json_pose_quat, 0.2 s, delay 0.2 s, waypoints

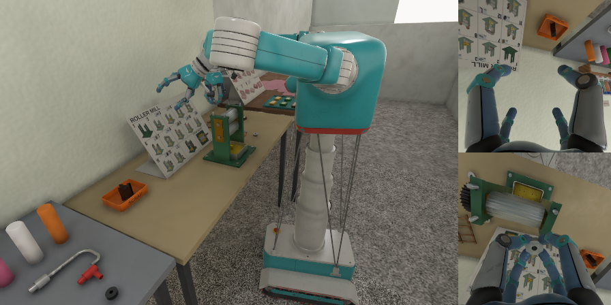R 459 13 288, 0 0 -100, 69 72 0, 21, tips 0 -17 122, 17 0 122, 0 17 122, -17 0 122. L 546 237 381, 77 10 -63, -53 66 -54, 96, tips 0 55 123, 55 0 123, 0 -55 123, -55 0 123. Base. Camera 152 1015 619, 22 -84 -49, -97 -22 -6
{"right": {"position": [0.459, 0.013, 0.288], "rotation": [0.002, 0.372, 0.928, 0.000], "gripper": 0.021, "thumb": [0.000, -0.017, 0.122], "index": [0.017, 0.000, 0.122], "middle": [0.000, 0.017, 0.122], "ring": [-0.017, 0.000, 0.122]}, "left": {"position": [0.546, 0.237, 0.381], "rotation": [0.407, -0.392, 0.814, -0.136], "gripper": 0.096, "thumb": [0.000, 0.055, 0.123], "index": [0.055, 0.000, 0.123], "middle": [0.000, -0.055, 0.123], "ring": [-0.055, 0.000, 0.123]}, "base": [0.000, 0.000, 0.000]}

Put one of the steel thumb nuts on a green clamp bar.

{"right": {"position": [0.468, 0.036, 0.284], "rotation": [0.004, 0.340, 0.940, 0.003], "gripper": 0.007, "thumb": [0.000, -0.006, 0.117], "index": [-0.001, 0.000, 0.113], "middle": [0.000, 0.001, 0.114], "ring": [0.001, 0.000, 0.112]}, "left": {"position": [0.545, 0.236, 0.381], "gripper": 0.097, "ring": [-0.056, 0.000, 0.123]}, "base": [0.000, 0.000, -0.001]}
